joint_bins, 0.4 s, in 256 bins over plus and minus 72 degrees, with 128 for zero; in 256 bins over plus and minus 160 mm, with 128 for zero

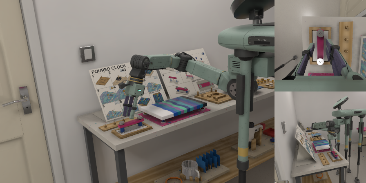R joints -9 106 -78 101 -79 80 23, 454 509 88, -1 34 -94, 100 0 0, 36. Torso joints 581. Base. Camera -660 1100 539, 83 -48 -26, -52 -85 -9

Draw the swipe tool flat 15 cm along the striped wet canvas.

129 125 124 132 123 123 130 76 128 128 128 128
